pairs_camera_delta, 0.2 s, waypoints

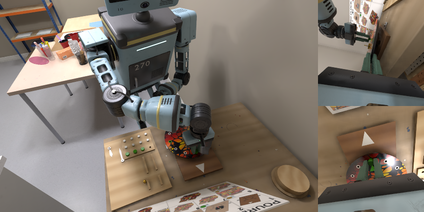R 158 186 697, 8 72 69, -96 25 -15, 17. L 83 83 848, 44 59 -67, 7 72 69, 6. Base. Camera 685, -8 -72 -69

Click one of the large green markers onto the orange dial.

R: position x=+1 y=+3 z=+4 grip=-9 | L: position x=-1 y=+0 z=+0 rotation rx=+0.0 ry=-0.4 rz=+0.0 grip=-6 | base forward=+0 left=+0 turn_left=+0.0
